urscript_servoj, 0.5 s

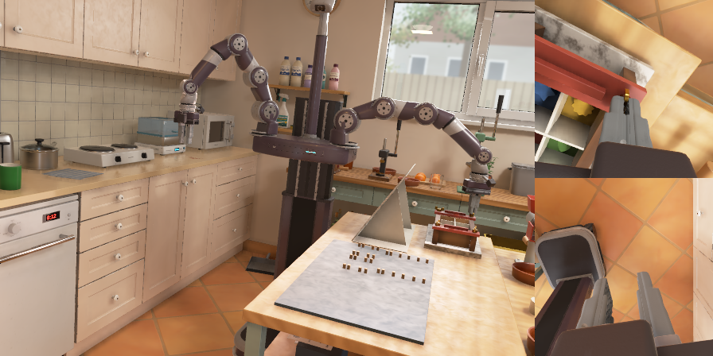R joints 44 23 5 115 1 37 -44, 320 -433 262, 0 0 -100, 0 -100 0, 27. L joints 94 65 14 49 0 52 103, 23 729 113, 0 0 -100, -30 95 0, 3. Torso joints 870. Base. Camera 2015 587 486, -92 -34 -18, -37 93 10
servoj([0.7595, 0.4057, 0.0937, 2.0050, 0.0091, 0.6389, -0.7628]) # right
rq_move(182) # right
servoj([1.6399, 1.1319, 0.2525, 0.8483, -0.0012, 0.9075, 1.8047]) # left
rq_move(247) # left
set_torso([0.870])
set_base([0.000, 0.000, 0.0000])

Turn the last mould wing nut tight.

servoj([0.7588, 0.4051, 0.0937, 2.0055, 0.0089, 0.6388, -0.7619]) # right
servoj([1.6394, 1.1378, 0.2485, 0.8421, -0.0010, 0.9133, 0.6760]) # left
rq_move(254) # left
set_base([0.000, 0.000, 0.0001])
